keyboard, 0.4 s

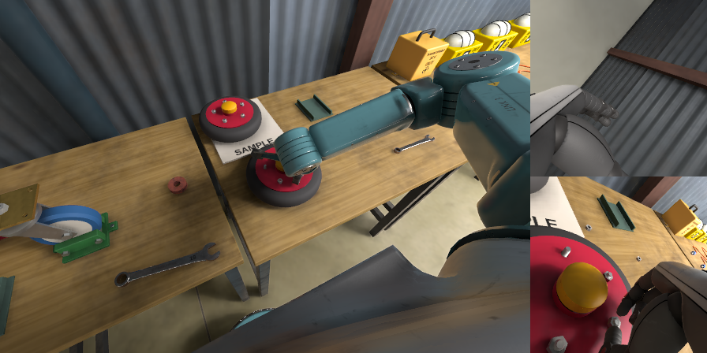R 100 478 354, 0 100 0, 54 0 84, 7, tips 17 31 107, 18 63 108, 6 44 74. L -552 -97 72, -34 -2 94, 91 26 34, 96, tips 15 12 123, 21 -106 124, 4 -106 125. Base. Head -25 54. Camera 534, 0 81 59, 100 0 0

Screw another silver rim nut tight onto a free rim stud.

R> w1 q35 x6 thumb 0 5 0 index 0 -5 0
